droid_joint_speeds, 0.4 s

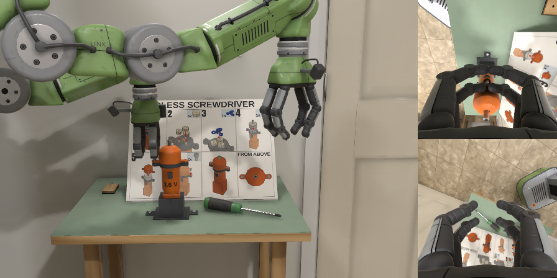R joints 30 19 55 41 117 152 -65, 532 -459 250, 0 0 -100, -88 48 0, 33, tips 18 -24 147, 18 24 147, -18 24 147, -18 -24 147. L joints -36 18 29 62 126 140 18, 489 -99 149, 0 0 -100, 81 59 0, 0, tips 19 8 130, 18 -5 130, -18 -10 131, -18 10 131. Torso joints 756. Base. Camera -253 -808 418, 80 56 -21, 57 -82 -1

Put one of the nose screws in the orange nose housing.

[0.00, 0.00, 0.00, 0.00, 0.00, 0.00, 0.00, 0.74, 0.000, 0.000, 0.000, 0.000, 0.000, 0.000, 0.000, 0.000, 0.000, 0.000, 0.000, 0.000, 0.00, 0.00, -0.01, 0.01, 0.01, -0.02, 0.01, 1.00, 0.000, 0.000, 0.000, 0.000, -0.003, 0.000, 0.000, 0.000, 0.000, 0.000, 0.000, 0.000, 0.000, 0.000, 0.000, 0.000]
